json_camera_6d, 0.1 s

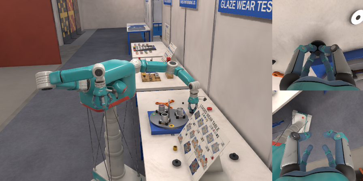R -193 90 1274, 4 92 39, -94 16 -29, 44, tips 0 -29 123, 29 0 123, 0 29 123, -29 0 123. L 455 161 1786, 4 92 40, 49 33 -81, 11, tips 0 13 121, 12 0 121, 0 -12 120, -12 0 121. Base. Camera 897, -4 -92 -38
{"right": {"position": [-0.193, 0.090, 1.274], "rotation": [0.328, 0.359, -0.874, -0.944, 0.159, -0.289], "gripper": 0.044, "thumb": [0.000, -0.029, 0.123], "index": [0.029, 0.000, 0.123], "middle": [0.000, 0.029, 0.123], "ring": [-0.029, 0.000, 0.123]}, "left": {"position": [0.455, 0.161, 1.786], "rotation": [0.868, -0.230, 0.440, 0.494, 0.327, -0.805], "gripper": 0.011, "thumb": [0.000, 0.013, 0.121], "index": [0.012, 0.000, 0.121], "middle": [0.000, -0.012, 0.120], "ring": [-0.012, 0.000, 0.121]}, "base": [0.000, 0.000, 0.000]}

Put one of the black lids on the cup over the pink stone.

{"right": {"position": [-0.194, 0.090, 1.274], "rotation": [0.328, 0.357, -0.874, -0.944, 0.160, -0.289], "gripper": 0.044, "thumb": [0.000, -0.029, 0.123], "index": [0.029, 0.000, 0.123], "middle": [0.000, 0.029, 0.123], "ring": [-0.029, 0.000, 0.123]}, "left": {"position": [0.424, 0.125, 1.765], "rotation": [0.868, -0.229, 0.440, 0.494, 0.327, -0.805], "gripper": 0.000, "thumb": [0.000, 0.004, 0.117], "index": [-0.001, 0.000, 0.114], "middle": [0.000, 0.001, 0.113], "ring": [0.001, 0.000, 0.114]}, "base": [0.000, 0.000, 0.000]}
